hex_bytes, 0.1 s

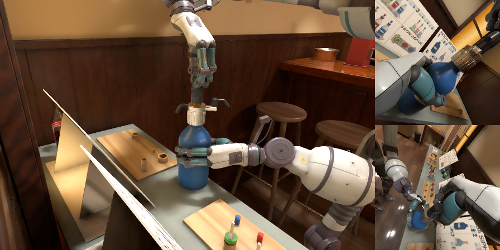R 35 159 672, 1 100 2, 38 2 -93, 24, tips 21 35 153, 34 78 154, 9 79 154. L 28 373 679, -75 17 64, 65 1 76, 84, tips 22 -7 153, 31 -111 155, 6 -112 154. Base. Camera 498, 1 40 91, 100 -3 0

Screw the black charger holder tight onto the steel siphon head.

8008008007FB8019BCED88008008008008008008008008008008008008008008006BF800800800800800800800800800800800800
